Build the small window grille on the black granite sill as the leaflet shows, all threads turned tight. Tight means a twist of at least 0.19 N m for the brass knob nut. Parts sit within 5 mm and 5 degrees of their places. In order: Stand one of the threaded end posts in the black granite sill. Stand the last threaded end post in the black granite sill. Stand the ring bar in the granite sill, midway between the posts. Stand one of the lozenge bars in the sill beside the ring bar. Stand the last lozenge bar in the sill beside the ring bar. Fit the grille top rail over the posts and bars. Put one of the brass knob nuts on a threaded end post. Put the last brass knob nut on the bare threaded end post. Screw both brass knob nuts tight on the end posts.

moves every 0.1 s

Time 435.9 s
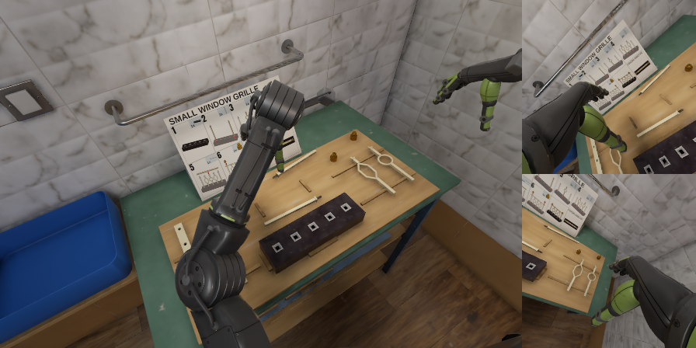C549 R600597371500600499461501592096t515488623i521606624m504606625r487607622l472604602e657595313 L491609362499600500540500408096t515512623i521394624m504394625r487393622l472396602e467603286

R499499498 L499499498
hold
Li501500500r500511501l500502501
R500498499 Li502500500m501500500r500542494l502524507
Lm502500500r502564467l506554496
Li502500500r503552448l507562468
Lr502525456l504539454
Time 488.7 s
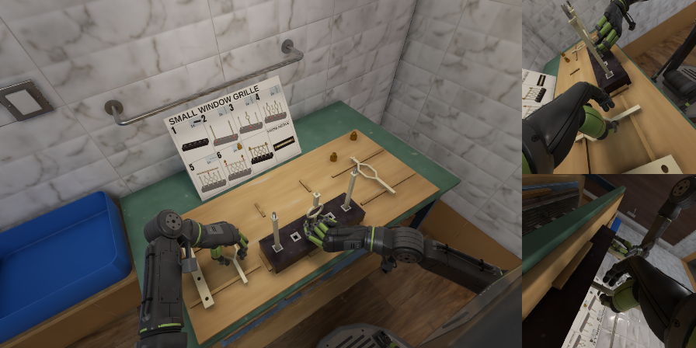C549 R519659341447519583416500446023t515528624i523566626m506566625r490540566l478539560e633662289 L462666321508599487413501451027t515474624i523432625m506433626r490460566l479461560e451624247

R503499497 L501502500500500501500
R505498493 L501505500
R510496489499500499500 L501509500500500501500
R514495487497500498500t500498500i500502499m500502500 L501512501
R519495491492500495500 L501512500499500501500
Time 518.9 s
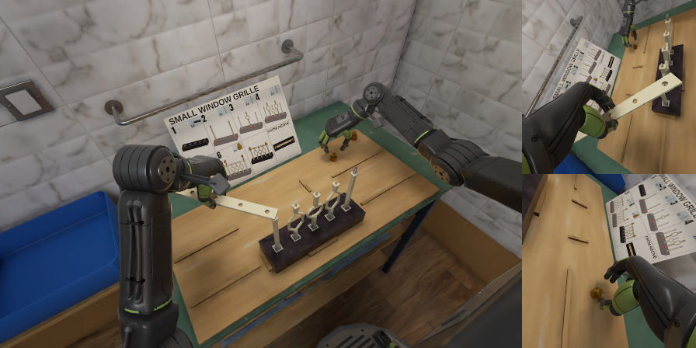C549 R548665419500600500400500500040t515519624i524574626m506574625r490540566l479539559e604623356 L462610333497600499472498404019t514471624i524437626m506436625r490457556l478459551e449614256

L531468506500484500500e494472512
L534473507501484500500e498475516
L536479507501484500500e500475517
L538488507500484500500e500475515
L538495506500484500500e501476514
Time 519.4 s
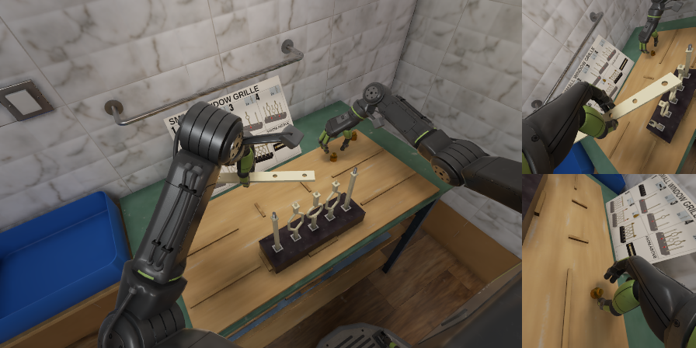C549 R548665419500600500400500500040t515519624i524574626m506574625r490540566l479539559e604623356 L481600337497600499501499400019t514471624i524437626m506436625r490457556l478459551e447599264

L537504506500484499500e506483518
L537510505501484499500e509487520
L538516505501484500500e509485520
L538518504500484500500e511479522
L537519504500485500500e515476524
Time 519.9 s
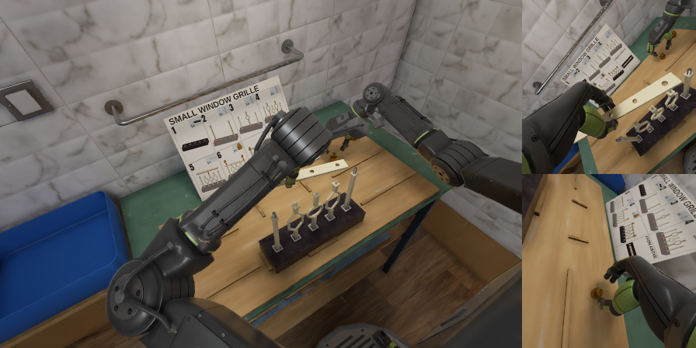C549 R548665419500600500400500500040t515519624i524574626m506574625r490540566l479539559e604623356 L500607340498600499527500404019t514471624i524437626m506436625r490457556l478459551e452589275

L535519504500485500500e518479526
L531518504501486500500t505472490m499513494e519480524
L526517503501488500500e519481521
L520512501500491500500e514484515
L513509500500494499500e511488510
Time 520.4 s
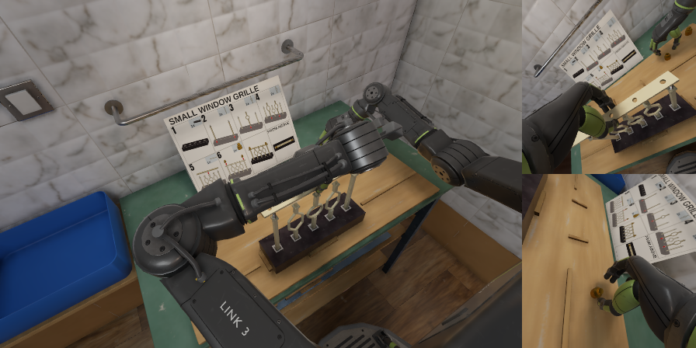C549 R548665419500600500400500500040t515519624i524574626m506574625r490540566l479539559e604623356 L517618343498600499550500413019t516471624i523437626m506437625r490457556l478459551e461578287

L507506499500497499500e505491504
L502502499e503491501
hold
hold
L500498498t502472489
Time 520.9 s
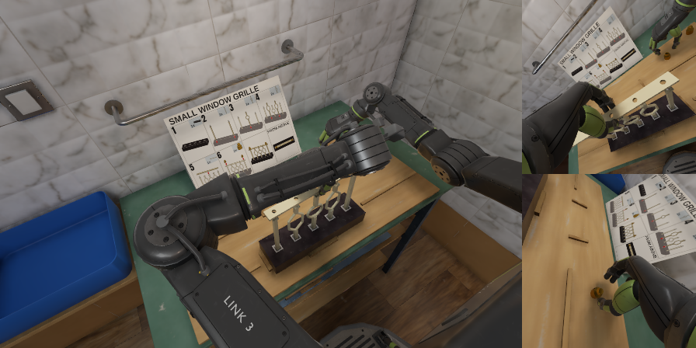C549 R548665419500600500400500500040t515519624i524574626m506574625r490540566l479539559e604623356 L518620343498600499551500414019t516471624i523437626m506437625r490457556l478459551e463575288

hold
hold
hold
L499498498500499501500
L498498498
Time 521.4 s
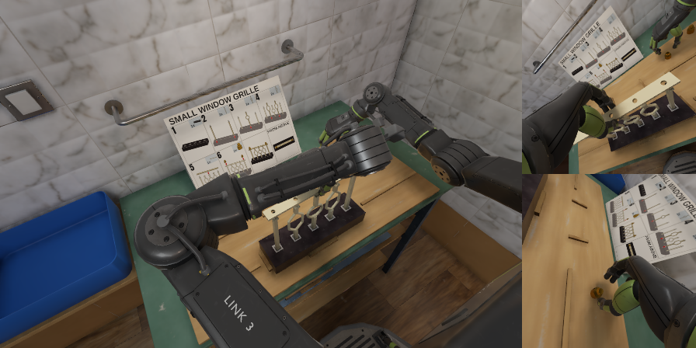C549 R548665419500600500400500500040t515519624i524574626m506574625r490540566l479539559e604623356 L518620343498600499552500414019t515471624i523437626m506437625r490457556l478459551e463575288

hold
hold
hold
L500499499501501499500
L501500500
L501501501500502498500
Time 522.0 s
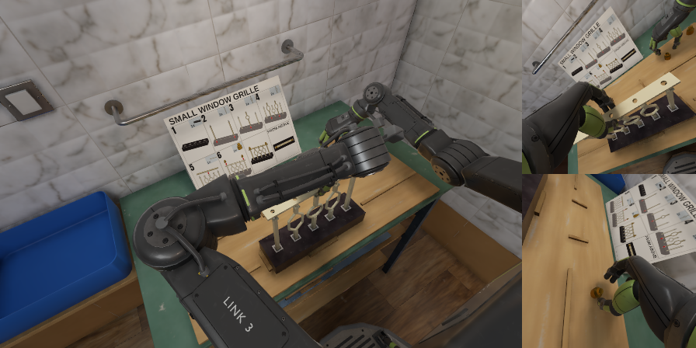C549 R548665419500600500400500500040t515519624i524574626m506574625r490540566l479539559e604623356 L518620343498600500551501414019t515471624i523437626m506437625r490457556l478459551e463576288

L502501501500502497500
L501503500501501498500
L501504500501501499500
L501503499
L500501499
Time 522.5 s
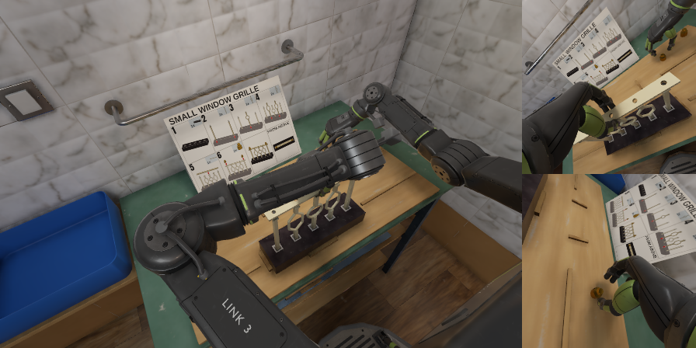C549 R548665419500600500400500500040t515519624i524574626m506574625r490540566l479539559e604623356 L518623344501600500549499413019t515471624i523437626m506437625r490457556l478459551e462578287

hold
L500499498
hold
hold
L499499499
L500500499
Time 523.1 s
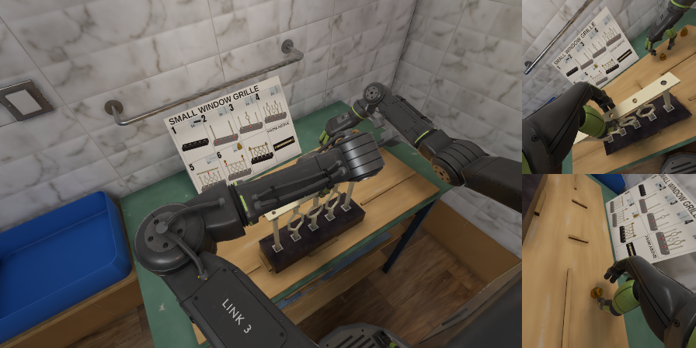C549 R548665419500600500400500500040t515519624i524574626m506574625r490540566l479539559e604623356 L518624345501600500549500413019t515471624i523437626m506437625r490457556l478459551e462578287

L500502498
L500504498500500501500
L499505498
L500505499
L500503499499499500500t502472490i498515495m500512495
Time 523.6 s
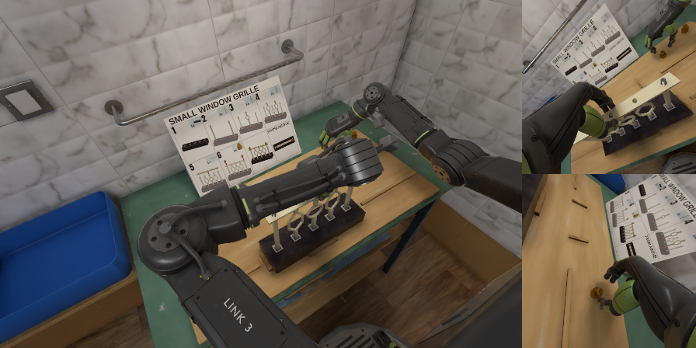C549 R548665419500600500400500500040t515519624i524574626m506574625r490540566l479539559e604623356 L518627344500600500549500413019t515471624i523437626m506437625r490457556l478459551e462580288

L500501499
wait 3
Lt501485496i499508498m499506498
Lt500499500i500500501m500501500
Lt500502500i500498500m500498500
Lt500504500i500496500m500496500
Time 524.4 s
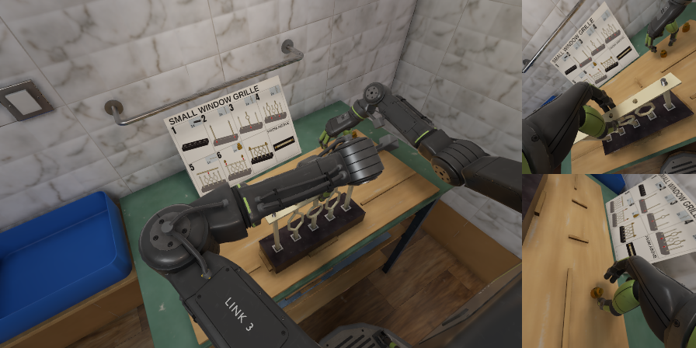C549 R548665419500600500400500500040t515519624i524574626m506574625r490540566l479539559e604623356 L518627345500600499550499413022t514473625i524436626m506436625r490457556l478459551e462580288

L499499498t500509499i500489499m500489500r500501502l500501501
Lt501510499i500488499m500488500r501503503l501502505
Lt501506500i500492500m500493500r500502506l500501504
Li500497500r500501504
R500499498 Ll501500504
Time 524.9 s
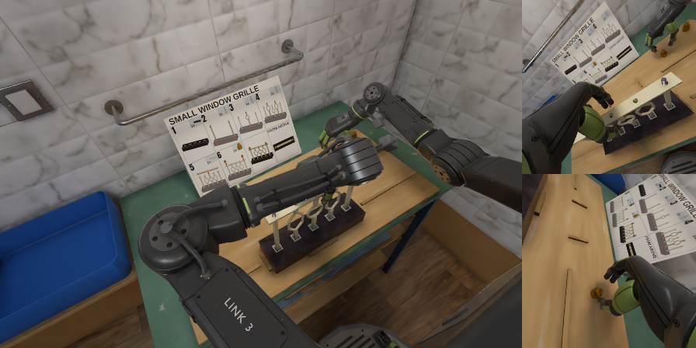C549 R548665419500600500400500500040t515519624i524574626m506574625r490540566l479539559e604623356 L518627344500600499550499413044t515483624i524424626m506424625r490460560l478460555e462580288

R500502499 L500495499t500499500r500500502l501501504
R500506499 L499491498501501500500r500500502l501501504
R500511498 L495487496501503500500r500500502l500500502
R501515498500500499500 L489484492500505500500t500499500i500501500r500500503
R501515498 L478484486500511500500t500494499i500503499m500503499r500500502
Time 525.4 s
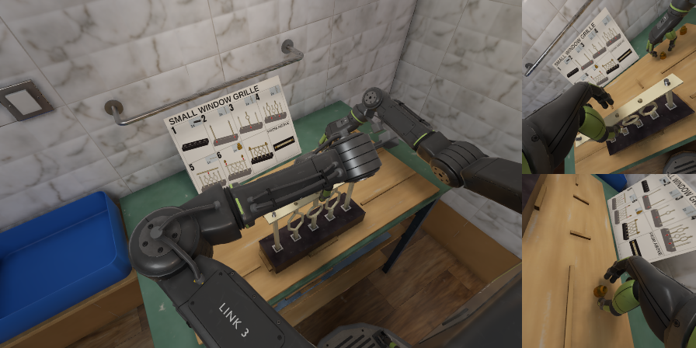C549 R548670419500600500400500500040t515519624i524574626m506574625r490540566l479539559e604624355 L516622343500600500546500411042t515482624i524424626m506425625r490460564l478461559e459578285

R500512498500501500500t500507500i500494500m500494500 L467485481500517500500t500499500i500501500m500501500r500500502e466498455
R499508498t500513500i500488500m500488500 L457490475500522499500e463501439
R499504498500500500500i500488500m500488500 L452494472500525499500
R500501499t500507498i499496499m500497499 L449497471500525499500
Rt501515495i499494498m500495497r500500497l500501498 L449500472500524499500
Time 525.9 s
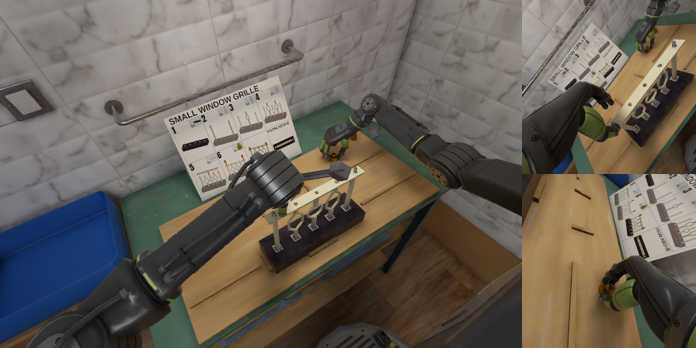C549 R548675419500600499400500500020t515529625i524564626m506564626r490540566l479539559e603624355 L496618332500600500512500401040t515480624i524425625m506426625r490460566l478461559e442580251

Rt503525491i498490496m500490495l501500497 L450505473501521500500
R501499499t503525491i498488496m499488495r500500497 L451509473501517500500
Ri498487496m499487495r500500497l501500498 L452513473500512500500
Ri498486496r500500497l500500498 L452516474500508500500
R501497499l500500498 L456517477500507500500
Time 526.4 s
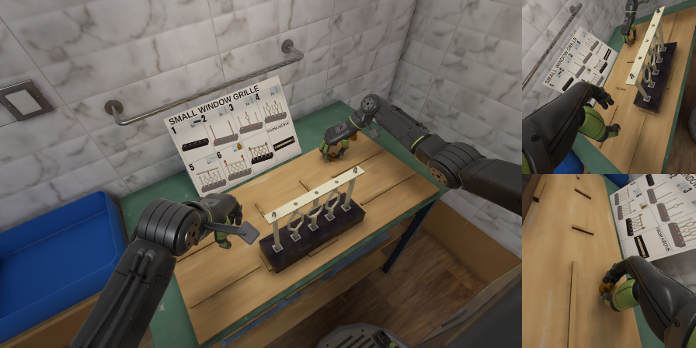C549 R548675419500600500400500500016t515533624i523564625m505564624r490540561l479539556e602624355 L466624316501600500480501402040t515481624i524425625m506426625r490460566l478461559e440586220

R501495499r500500497l500500498 L462515480500506500500
R501493499 L473510485500504501500
R501490499t502524490r500501497l500501498 L483506490500503501500
R502487499 L493502495
R502485500 L499500498
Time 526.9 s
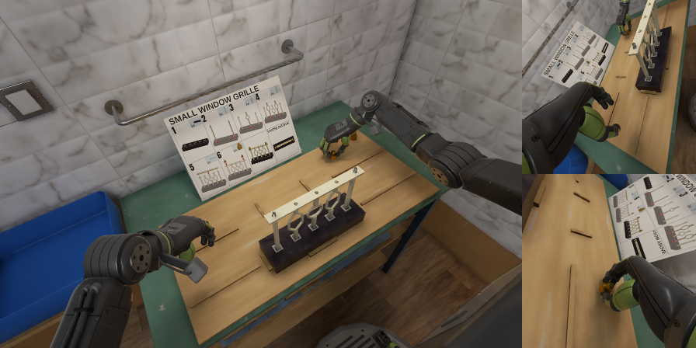C549 R548671419500600500400500500016t515533623i524564625m505564625r490541558l479540553e603624355 L452629308501600500473501404040t515481624i524425625m506426625r490460566l478461559e442587211

R502487500i498487495r499501499l500501499
R501491499
R501495498
Rr500501499l500501499
R501499499
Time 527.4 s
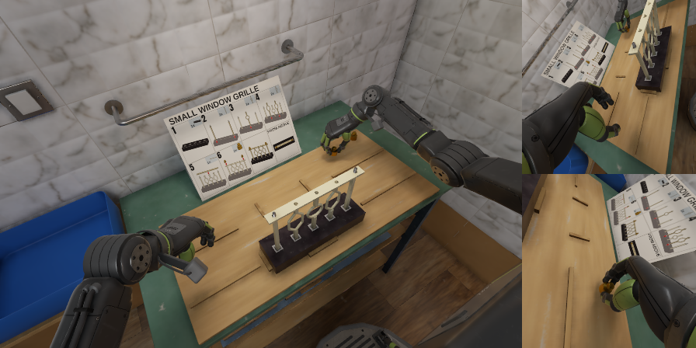C549 R548667419500600500400500500016t515533623i524564625m505564625r490542556l478541551e604623355 L452629308501600500473500404040t515481624i524425625m506426625r490460566l478461559e442587211

hold
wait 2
L503499500
L503499501
hold
Rt501523491r500501500
